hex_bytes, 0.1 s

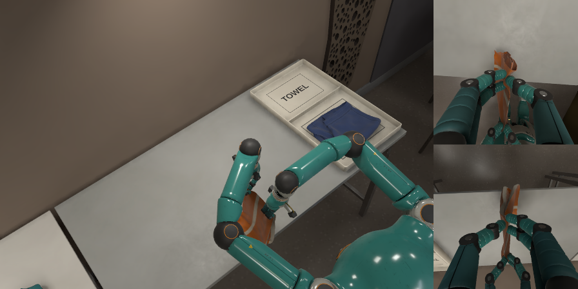R 105 1338 781, -15 98 14, -78 -3 -63, 0, tips 0 -8 145, 12 8 147, -12 8 146. L 24 1341 883, -4 100 -2, 79 4 62, 0, tips 0 8 144, 12 -7 146, -12 -6 146. Base. Camera 2367, -6 77 63, 100 7 0

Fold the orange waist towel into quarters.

80979383B800800800FFF80080080080080080080080080080686A83B8147F7801FFF800800800800800800800800800800800800
